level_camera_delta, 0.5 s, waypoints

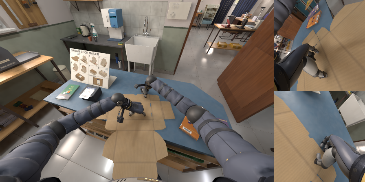R 60 587 516, 7 98 -18, -33 20 92, 12, tips 17 29 107, 17 69 109, 6 44 74, -10 40 66, -21 39 60. L 6 574 323, 1 99 15, -100 1 0, 57, tips 13 3 124, 14 -95 126, 6 -44 69, -10 -40 61, -21 -40 55. Base. Head 0 46. Camera 590, 0 72 70, 100 0 0

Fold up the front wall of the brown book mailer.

R499493496499500500488t500499500i502492497m500500501r499500500l500500501 L497513501499500500485t502496501i501501500m500500499r499498498l500500499 B500500500
